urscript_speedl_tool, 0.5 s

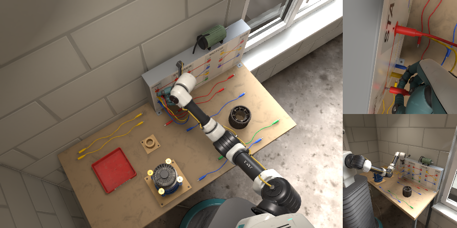R -117 1200 599, -89 45 -1, 44 88 17, 0, tips 17 35 106, 20 55 108, 7 45 63, -11 43 56, -22 42 51. Base. Camera 1418, -4 92 39, 100 5 0

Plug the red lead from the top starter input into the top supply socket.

speedl(in_tool([-0.025, 0.003, -0.009, 0.00, 0.00, 0.00]), a=5)
rq_move(255)
set_thumb([-0.002, -0.010, 0.006])
set_index([-0.002, 0.009, 0.008])
set_middle([0.000, 0.000, 0.000])
set_ring([0.000, 0.000, 0.000])
set_little([0.000, 0.000, 0.000])
set_base([0.000, 0.000, 0.000])
